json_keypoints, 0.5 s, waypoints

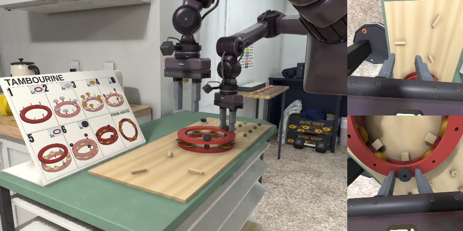R 402 -101 62, -1 0 -100, 86 -51 -1, 40. L 381 244 195, 0 0 -100, 99 -12 0, 40. Base. Camera 24 887 334, 51 -83 -22, -85 -52 0
{"right": {"points": [403.4, -100.4, 182.0, 376.7, -85.4, 62.2, 428.2, -116.0, 61.9]}, "left": {"points": [381.3, 244.1, 314.9, 411.0, 240.4, 195.0, 351.6, 247.5, 194.9]}, "base": [0.0, 0.0, 0.000]}

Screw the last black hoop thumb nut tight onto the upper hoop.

{"right": {"points": [444.0, -142.4, 211.2, 417.4, -127.3, 91.3, 468.9, -157.9, 91.0]}, "left": {"points": [381.0, 243.4, 314.9, 410.9, 240.0, 194.9, 351.5, 247.2, 194.9]}, "base": [-0.3, 0.6, 0.000]}
